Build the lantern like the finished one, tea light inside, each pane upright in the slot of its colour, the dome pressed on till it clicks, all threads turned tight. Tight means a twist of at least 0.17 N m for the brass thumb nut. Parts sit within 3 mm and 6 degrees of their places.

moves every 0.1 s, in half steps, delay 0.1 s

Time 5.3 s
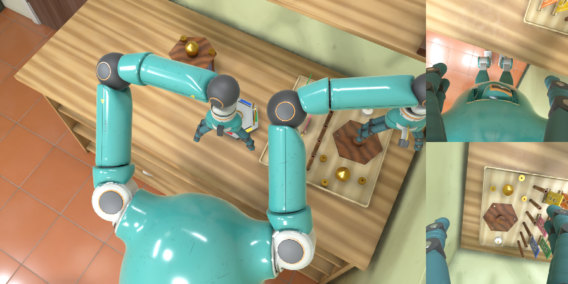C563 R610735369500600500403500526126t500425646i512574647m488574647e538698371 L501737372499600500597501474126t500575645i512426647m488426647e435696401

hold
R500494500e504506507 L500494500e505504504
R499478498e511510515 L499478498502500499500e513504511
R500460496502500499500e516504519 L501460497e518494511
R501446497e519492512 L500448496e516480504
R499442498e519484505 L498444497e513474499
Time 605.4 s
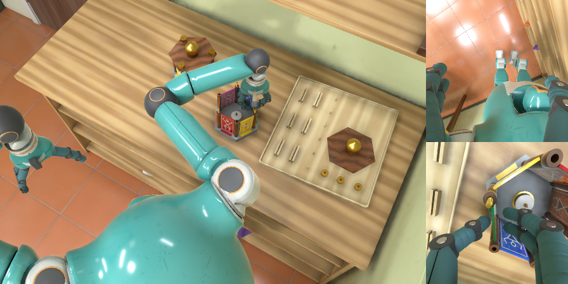C563 R526784430501600500400501503016t500483645i512516646m488516646e458732400 L396719344500600499588501547126t500575645i512426647m488426647e337686305

hold
hold
hold
hold
hold
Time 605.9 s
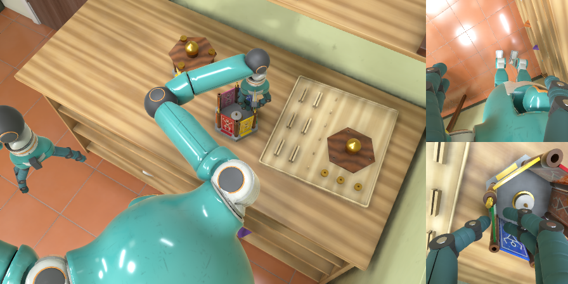C563 R526784430501600500400501503016t500483645i512516646m488516646e458732400 L396719344500600499588501547126t500575645i512426647m488426647e337686305

hold
hold
hold
hold
hold
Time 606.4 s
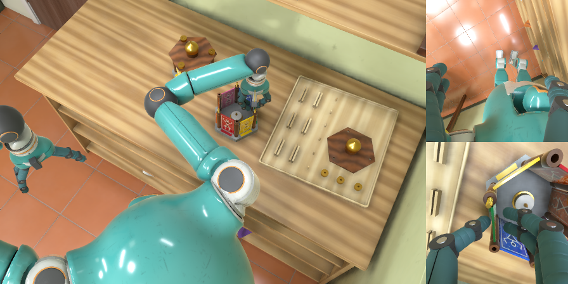C563 R526784430501600500400501503016t500483645i512516646m488516646e457732400 L396719344500600499588501547126t500575645i512426647m488426647e337686305

R497500499
hold
hold
hold
hold
hold
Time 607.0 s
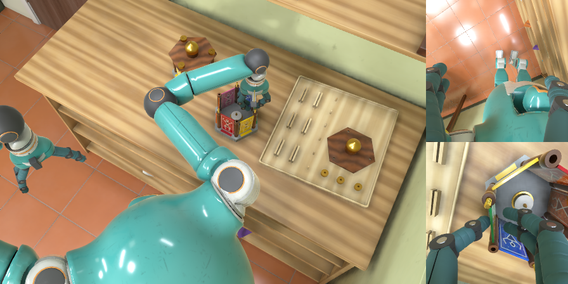C563 R526784430501600500400501503016t500483645i512516646m488516646e457732399 L396719344500600499588501547126t500575645i512426647m488426647e337686305

hold
hold
hold
hold
hold
R507500500
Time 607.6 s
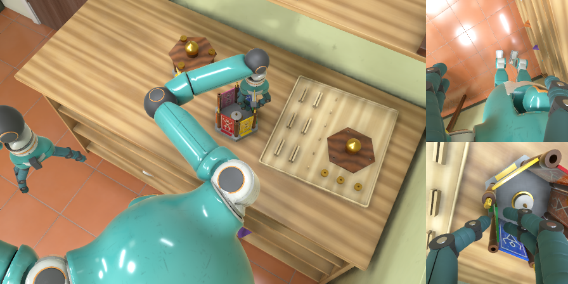C563 R526784430501600500400501503016t500483645i512516646m488516646e457732399 L396719344500600499588501547126t500575645i512426647m488426647e337686305

R512500500
R512500500e507492508
R509500499
R506500499
R506500499
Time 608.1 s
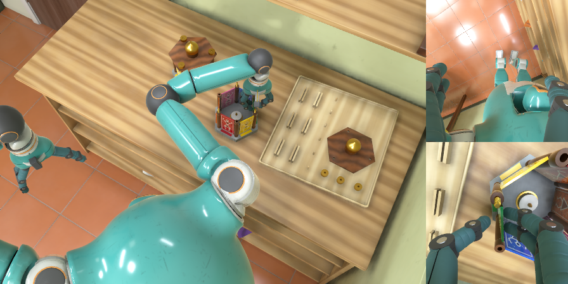C563 R528784430501600500400501503016t500483645i512516646m488516646e459731401 L396719344500600499588501547126t500575645i512426647m488426647e337686306

R509500499
R509500499
R507500500
R506500499
R504500500
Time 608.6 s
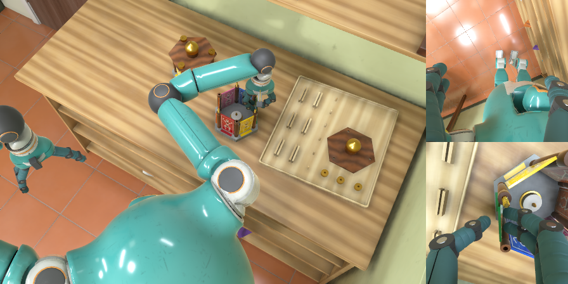C563 R531784429501600500400501503016t500483645i512516646m488516646e461731402 L396719344500600499588501547126t500575645i512426647m488426647e337686306

R503500501
hold
R502500499
hold
R500500500
R497500499
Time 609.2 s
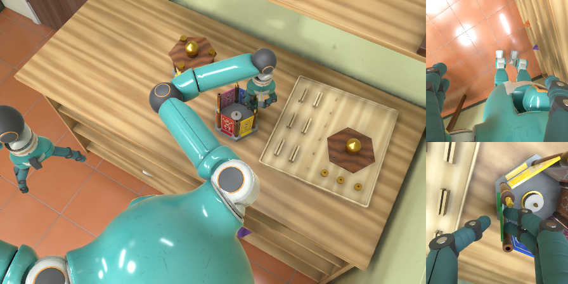C563 R531784430501600500400501503016t500483645i512516646m488516646e461731403 L396719344500600499588501547126t500575645i512426647m488426647e337686306

R494500501
R489500502
R487500501
R488500500
R491500501
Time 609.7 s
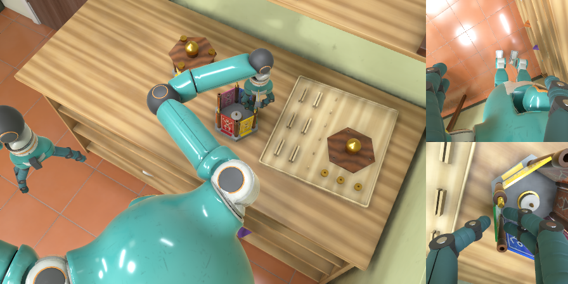C563 R528784430501600500400501503016t500483645i512516646m488516646e459731401 L396719344500600499588501547126t500575645i512426647m488426647e337686306

R494500501
R496500500
hold
R497500499
hold
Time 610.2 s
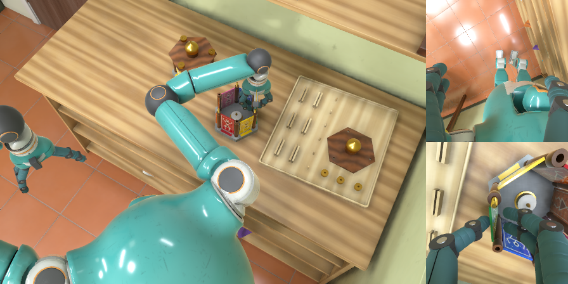C563 R527784430501600500400501503016t500483645i512516646m488516646e458731400 L396719344500600499588501547126t500575645i512426647m488426647e337686306

R497500499
R498500501
R498500501
hold
hold
hold
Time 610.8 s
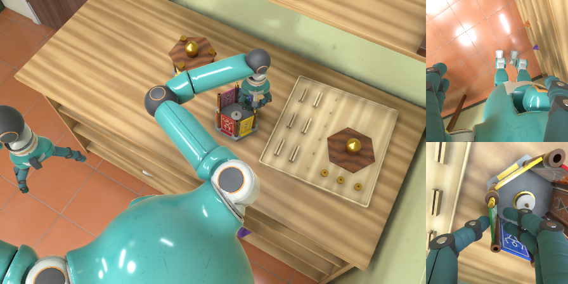C563 R527784430501600500400501503016t500483645i512516646m488516646e458731400 L396719344500600499588501547126t500575645i512426647m488426647e337686306

hold
hold
R498500501
hold
hold
hold
R499500498
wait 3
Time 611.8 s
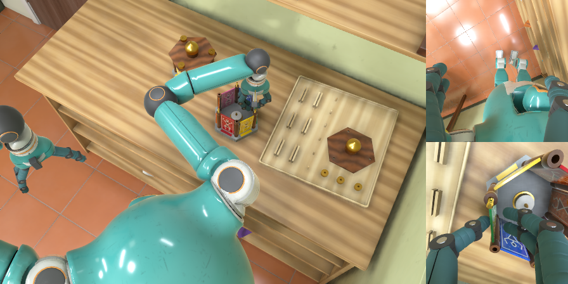C563 R526784430501600500400501503016t500483645i512516646m488516646e457731400 L396719344500600499588501547126t500575645i512426647m488426647e337686306

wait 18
R498500501
hold
hold
hold
hold
hold
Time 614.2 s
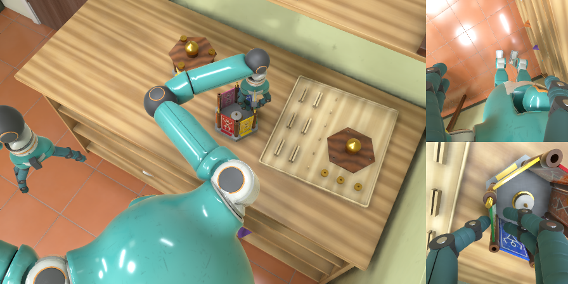C563 R526784430501600500400501503016t500483645i512516646m488516646e457731400 L396719344500600499588501547126t500575645i512426647m488426647e337686306

hold
hold
hold
hold
hold
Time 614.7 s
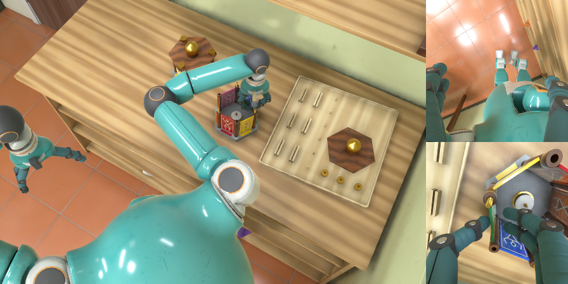C563 R526784430501600500400501503016t500483645i512516646m488516646e457731400 L396719344500600499588501547126t500575645i512426647m488426647e337686306

hold
hold
hold
hold
hold
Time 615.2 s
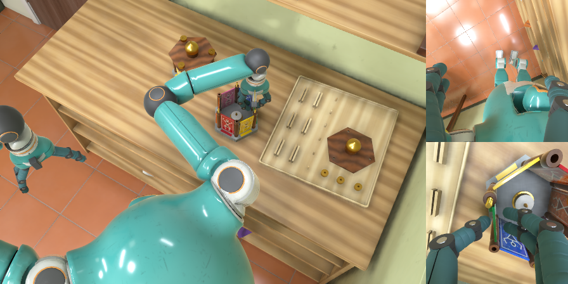C563 R526784430501600500400501503016t500483645i512516646m488516646e457731400 L396719344500600499588501547126t500575645i512426647m488426647e337686306

hold
hold
hold
R501500506t500502500i500499500m500499500
R502500511t500505498i500497499m500496499
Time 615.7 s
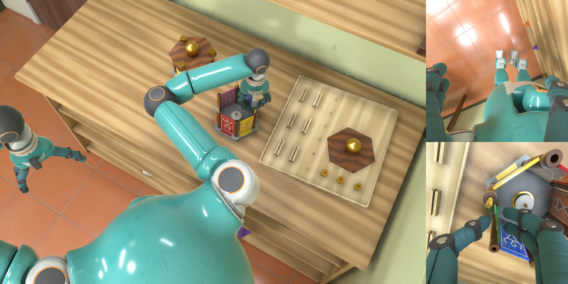C563 R526784430501600500400501503016t500483645i512516646m488516646e458731400 L396719344500600499588501547126t500575645i512426647m488426647e337686306

Rt500503500i500498500m500497500
Rt500504499i500497499m500497499
R501500502501494502500t500511496i500492497m500492497
R501500502501488502500t500501500i500499500m500499500
R503500501500482500500t500506498i500495499m500494499
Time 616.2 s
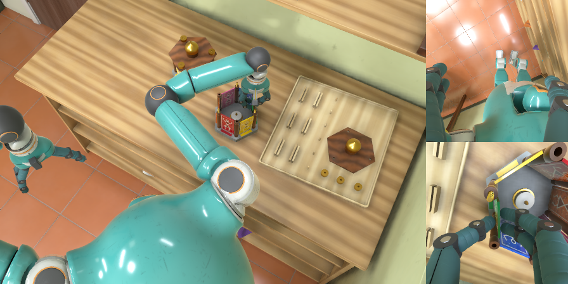C563 R527784431500600501400500498001t500492643i512510645m488510645e458731401 L396719344500600499588501547126t500575645i512426647m488426647e337686306

R502500499499478498500t500511495i500491497m500491497
R502500499500478500500t500515492i500487495m500487495
R502500499500478500500t500512495i500489496m500491497
R503500501500478500500t500507497i500492497m500495498
R503498501500478500500t500504499i500494499m500499500
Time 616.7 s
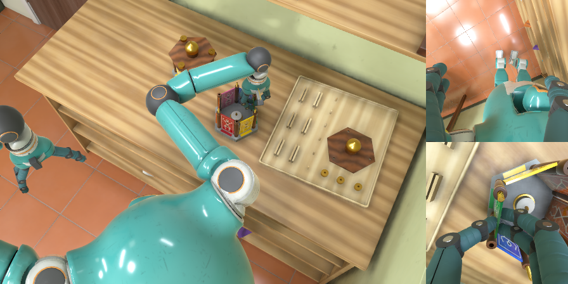C563 R527784431500600500402500478000t500493643i512511645m488506644e459732401 L396719344500600499588501547126t500575645i512426647m488426647e337686306

R502500499500480500500t500502499i500496499m500502500
R500500500500480500500t500501500i500497499m500503501
R499502498500482500500t500499500i500497499
R499502498500486500500i500497499m500502501
R500502500500488500500t500499500i500498499m500502501
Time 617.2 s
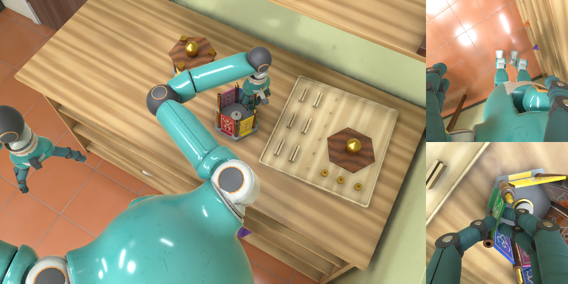C563 R527784431500600501408500461004t500489644i512512646m488508645e459732401 L396719344500600499588501547126t500575645i512426647m488426647e337686306

R500500500500488500500
R500500500500492500500
Rt500502499
Rt500504499i500496499m500499500
Rm500498499
Rt500505498i500495498
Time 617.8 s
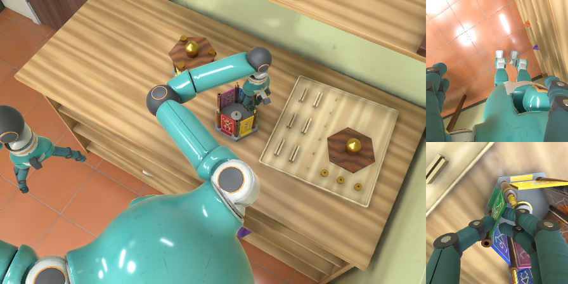C563 R527784431500600501410500457004t500489645i512513646m488509646e459732401 L396719344500600499588501547126t500575645i512426647m488426647e337686306

Rt500503499
Rt500502500i500496499m500501501
R500500500500502500500t500501500i500497499
R500500500500504500500t500501500
R500502500500506500500i500498499m500501500
R500502500500508500500t500501500
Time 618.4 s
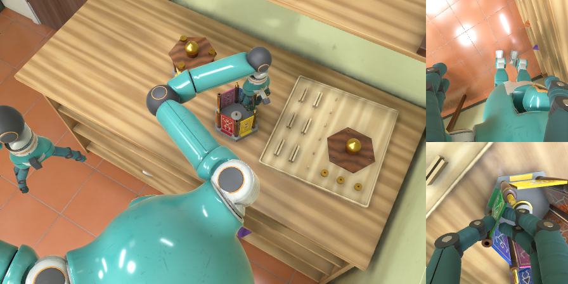C563 R527784431500600501408500460005t500489645i512513646m488509646e459732401 L396719344500600499588501547126t500575645i512426647m488426647e337686306

R500500500500508500500t500500499i500498500m500501500
R500500500500508500500
R501500502500510500500i500499500
R501500502500510500500t500501500m500501500
R502500499500508500500t500503500i500498499m500499500
